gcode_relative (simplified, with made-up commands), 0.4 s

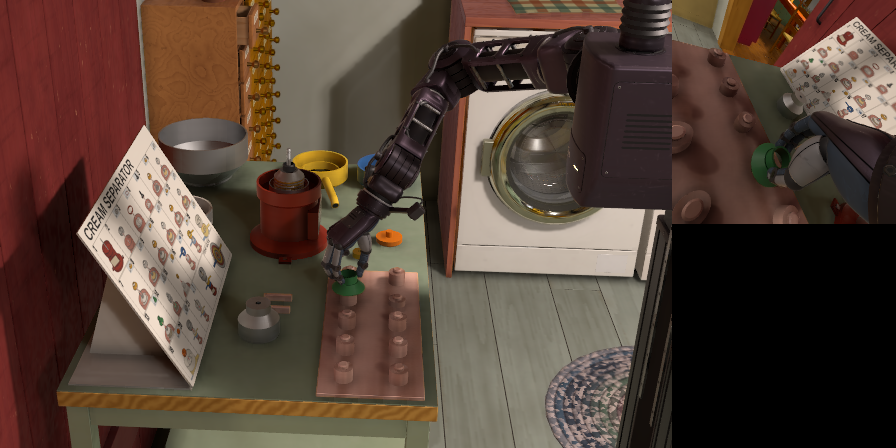R 455 -110 56, 0 0 -100, 86 50 0, 25, tips 12 20 104, 20 58 105, 5 59 105, -8 34 52, -17 33 47. Base. Camera 418 1341 892, 4 -89 -45, -100 -5 2

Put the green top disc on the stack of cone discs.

G91 G1 X27.0 Y-50.9 Z61.0 A0.0 B0.0 C0.0 S10.8
M100 (ring) -0.9 -0.1 -1.6
M100 (little) -0.7 1.1 -1.3
